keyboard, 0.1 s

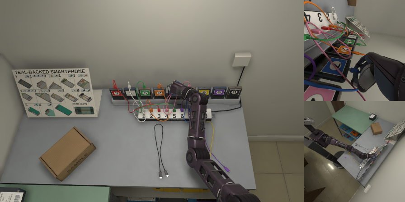R 35 1074 745, -4 54 84, -98 -17 7, 0, tips 11 35 88, 15 54 92, 6 38 53, -8 36 47, -19 35 43. Base. Camera 1240, -7 85 52, 100 8 0

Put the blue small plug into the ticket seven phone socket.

> i1 l1
